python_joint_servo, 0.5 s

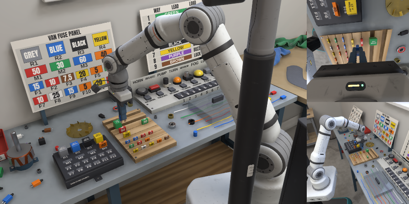R joints -43 27 97 0 56 114, 455 374 106, -1 0 -100, 94 34 -1, 8. Torso joints 447. Camera -521 417 725, 85 -14 -50, -20 -98 -5
arm.servo_j([-0.758, 0.478, 1.687, 0.001, 0.983, 1.982])
arm.gripper.move(0.008)
torso.move(0.447)

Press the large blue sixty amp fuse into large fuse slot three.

arm.servo_j([-0.971, 0.525, 1.588, 0.007, 1.035, 2.192])
arm.gripper.move(0.000)
